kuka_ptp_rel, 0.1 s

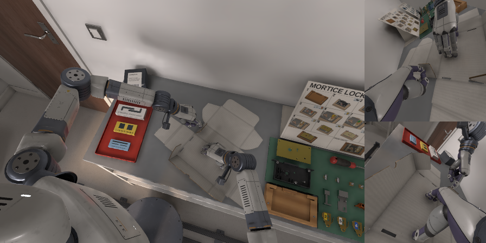R joints 47 35 -65 89 84 -59 -51, 507 -76 16, 2 2 -100, 3 100 2, 96, tips 15 -8 123, 21 106 124, 4 104 125, -13 107 122, -28 104 102. L joints 74 44 -100 95 69 -33 11, 562 121 46, 0 -1 -100, -66 75 -1, 0, tips 32 -78 95, 28 -110 121, 5 -40 64, -10 -38 59, -22 -37 54. Torso joints 777. Base. Camera 246 -159 946, 31 31 -90, 65 -76 -4

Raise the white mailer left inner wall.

R: PTP_REL {A1 -0.02, A2 0.05, A3 0.00, A4 0.10, A5 -0.02, A6 0.02, A7 0.04}
R: GRIP(95.8)
L: PTP_REL {A1 0.50, A2 2.83, A3 -0.24, A4 2.63, A5 -1.09, A6 -1.48, A7 -0.02}
